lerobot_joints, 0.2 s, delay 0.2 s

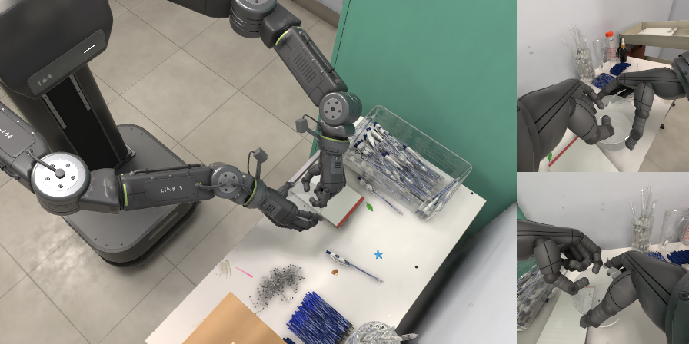R joints 76 2 -98 57 30 -30 126, 675 146 116, 19 74 -64, 97 -26 -1, 81, tips 13 -11 102, 18 89 104, 3 82 105, -10 81 102, -23 79 90. L joints 79 30 -87 46 125 -52 -17, 676 156 133, -23 -44 -87, -89 45 0, 6, tips 15 -26 91, 15 -53 92, 5 -36 62, -8 -34 55, -18 -33 49. Torso joints 639. Camera 866 -234 1027, -31 36 -88, 75 66 1
{"right_j1.pos": 75.7, "right_j2.pos": 1.6, "right_j3.pos": -97.8, "right_j4.pos": 57.3, "right_j5.pos": 30.5, "right_j6.pos": -29.6, "right_j7.pos": 125.7, "right_grip.pos": 100, "right_thumb_x.pos": 12.8, "right_thumb_y.pos": -11.2, "right_thumb_z.pos": 102.3, "right_index_x.pos": 17.6, "right_index_y.pos": 89.4, "right_index_z.pos": 104.1, "right_middle_x.pos": 3.5, "right_middle_y.pos": 82.3, "right_middle_z.pos": 105.5, "right_ring_x.pos": -10.3, "right_ring_y.pos": 80.6, "right_ring_z.pos": 102.3, "right_little_x.pos": -23.4, "right_little_y.pos": 79.2, "right_little_z.pos": 90.2, "left_j1.pos": 79.2, "left_j2.pos": 29.9, "left_j3.pos": -87.2, "left_j4.pos": 45.8, "left_j5.pos": 124.7, "left_j6.pos": -52.2, "left_j7.pos": -17.5, "left_grip.pos": 7, "left_thumb_x.pos": 14.8, "left_thumb_y.pos": -26.0, "left_thumb_z.pos": 90.8, "left_index_x.pos": 15.1, "left_index_y.pos": -52.8, "left_index_z.pos": 92.0, "left_middle_x.pos": 5.3, "left_middle_y.pos": -36.4, "left_middle_z.pos": 62.3, "left_ring_x.pos": -8.0, "left_ring_y.pos": -34.3, "left_ring_z.pos": 55.1, "left_little_x.pos": -18.0, "left_little_y.pos": -33.4, "left_little_z.pos": 49.4, "t1.pos": 639.1}

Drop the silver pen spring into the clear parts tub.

{"right_j1.pos": 70.6, "right_j2.pos": 2.0, "right_j3.pos": -96.4, "right_j4.pos": 54.3, "right_j5.pos": 23.5, "right_j6.pos": -26.5, "right_j7.pos": 127.9, "right_grip.pos": 86, "right_thumb_x.pos": 10.5, "right_thumb_y.pos": -5.3, "right_thumb_z.pos": 103.3, "right_index_x.pos": 16.8, "right_index_y.pos": 80.0, "right_index_z.pos": 106.9, "right_middle_x.pos": 3.4, "right_middle_y.pos": 73.5, "right_middle_z.pos": 105.0, "right_ring_x.pos": -9.6, "right_ring_y.pos": 78.2, "right_ring_z.pos": 102.4, "right_little_x.pos": -23.4, "right_little_y.pos": 79.1, "right_little_z.pos": 90.2, "left_j1.pos": 81.5, "left_j2.pos": 33.3, "left_j3.pos": -85.7, "left_j4.pos": 45.7, "left_j5.pos": 125.0, "left_j6.pos": -56.9, "left_j7.pos": -18.4, "left_grip.pos": 33, "left_thumb_x.pos": 12.5, "left_thumb_y.pos": -11.9, "left_thumb_z.pos": 90.9, "left_index_x.pos": 13.0, "left_index_y.pos": -67.5, "left_index_z.pos": 92.0, "left_middle_x.pos": 5.3, "left_middle_y.pos": -36.6, "left_middle_z.pos": 62.0, "left_ring_x.pos": -8.1, "left_ring_y.pos": -34.7, "left_ring_z.pos": 54.9, "left_little_x.pos": -17.9, "left_little_y.pos": -32.9, "left_little_z.pos": 49.9, "t1.pos": 639.1}
